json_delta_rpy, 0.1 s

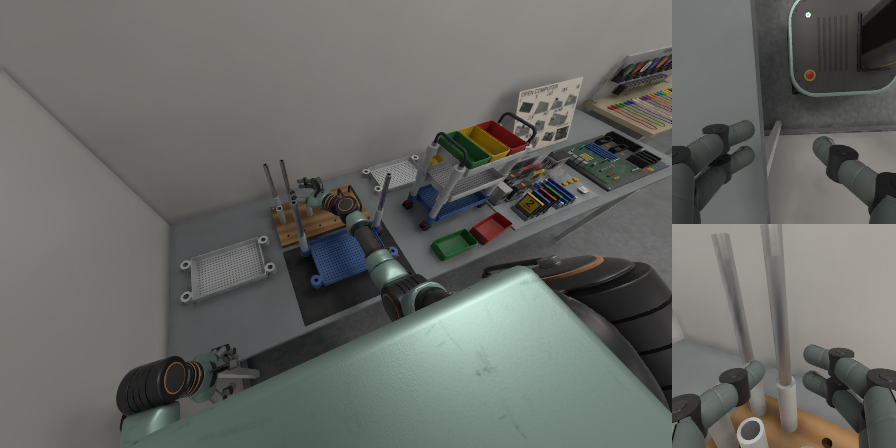R 704 -110 162, 85 49 -19, 50 -87 -2, 30, tips 0 -24 145, 12 23 147, -12 22 147. L 236 219 63, 4 -16 -99, -99 10 -5, 46, tips 0 32 146, 12 -31 147, -12 -31 147. Base. Head -22 55. Camera 119 -27 755, 53 -22 -82, -37 -93 0

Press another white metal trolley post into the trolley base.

{"right": {"position": {"x": 5.1, "y": 3.6, "z": 0.1}, "rotation": {"roll": -0.2, "pitch": -0.5, "yaw": 0.0}}}
